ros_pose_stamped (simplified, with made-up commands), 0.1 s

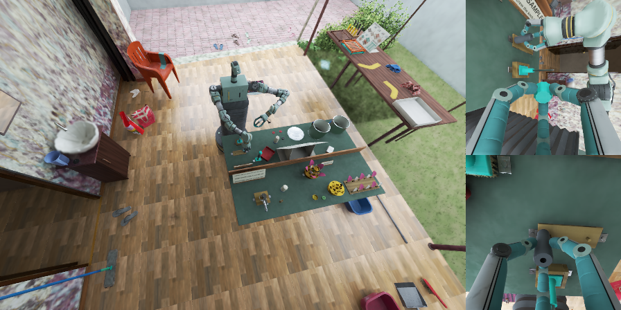R 615 23 71, 0 0 -100, -44 -90 0, 24, tips 0 -20 147, 17 10 148, -18 11 147. L 426 171 225, 39 -82 -42, 48 -21 85, 24, tips 0 19 145, 17 -10 146, -19 -11 145. Base. Camera 1392 -296 1570, -44 10 -89, 19 98 2
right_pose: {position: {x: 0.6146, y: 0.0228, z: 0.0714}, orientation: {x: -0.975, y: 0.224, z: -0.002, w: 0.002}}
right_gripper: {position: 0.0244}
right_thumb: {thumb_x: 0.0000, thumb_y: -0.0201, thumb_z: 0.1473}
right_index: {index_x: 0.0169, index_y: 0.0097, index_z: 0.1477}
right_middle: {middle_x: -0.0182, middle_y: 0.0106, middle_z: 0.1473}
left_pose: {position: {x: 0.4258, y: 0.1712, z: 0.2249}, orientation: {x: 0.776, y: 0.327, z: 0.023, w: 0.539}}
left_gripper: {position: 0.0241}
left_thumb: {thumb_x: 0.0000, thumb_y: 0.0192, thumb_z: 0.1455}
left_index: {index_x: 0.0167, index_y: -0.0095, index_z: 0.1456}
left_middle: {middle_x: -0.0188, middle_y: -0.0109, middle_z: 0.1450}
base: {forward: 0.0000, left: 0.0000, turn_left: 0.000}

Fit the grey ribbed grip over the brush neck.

right_pose: {position: {x: 0.6152, y: 0.0224, z: 0.0758}, orientation: {x: -0.975, y: 0.224, z: -0.002, w: 0.002}}
right_gripper: {position: 0.0082}
right_thumb: {thumb_x: 0.0000, thumb_y: -0.0131, thumb_z: 0.1433}
right_index: {index_x: 0.0069, index_y: 0.0037, index_z: 0.1417}
right_middle: {middle_x: -0.0092, middle_y: 0.0056, middle_z: 0.1423}
left_pose: {position: {x: 0.4258, y: 0.1710, z: 0.2249}, orientation: {x: 0.776, y: 0.327, z: 0.023, w: 0.539}}
left_gripper: {position: 0.0208}
left_thumb: {thumb_x: -0.0020, thumb_y: -0.0118, thumb_z: 0.1256}
left_index: {index_x: -0.0183, index_y: 0.0115, index_z: 0.1146}
left_middle: {middle_x: 0.0183, middle_y: 0.0110, middle_z: 0.1150}
